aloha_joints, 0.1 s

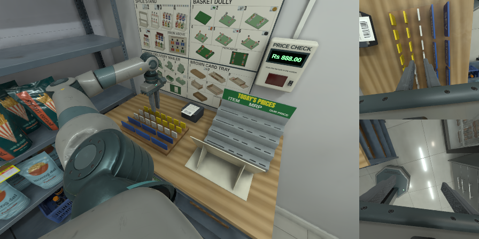R joints -15 130 20 118 -55 74 -145, 457 -390 351, 0 0 -100, 0 -100 0, 128. L joints 114 105 -106 104 -95 98 -66, 335 697 165, 0 1 -100, -91 -41 0, 25. Torso joints 766. Base. Head 57 41. Camera 98 73 640, 41 64 -65, 84 -54 0
[1.985, 1.835, -1.851, 1.822, -1.649, 1.710, -1.149, 0.20, -0.257, 2.268, 0.348, 2.065, -0.954, 1.284, -2.524, 1.00, 0.766, 0.000, 0.000, 0.000, 1.000, 0.708]

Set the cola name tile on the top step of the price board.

[1.952, 1.969, -1.900, 1.925, -1.697, 1.647, -1.170, 0.22, -0.258, 2.269, 0.348, 2.063, -0.954, 1.284, -2.524, 1.00, 0.765, 0.000, 0.000, 0.000, 1.000, 0.708]
